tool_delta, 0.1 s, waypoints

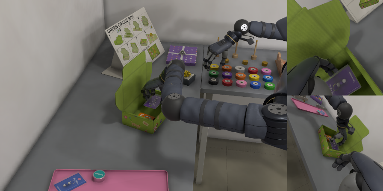R 339 794 1506, -17 99 -2, -89 -16 -43, 62, tips 15 8 124, 24 85 126, 7 86 126, -10 40 67, -21 39 60. L 55 895 1376, 0 100 -1, 88 -1 -47, 56, tips 15 -11 124, 24 -82 125, 6 -82 125, -10 -43 56, -22 -42 51. Base. Camera 962, 0 54 84, 100 -1 0

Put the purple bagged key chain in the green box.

R500501501500500500501t500500500i500500500m500499500r500500500l500500500 L499499536501500499485t500485499i499507500m500507499r500500500l501501501 B500500500
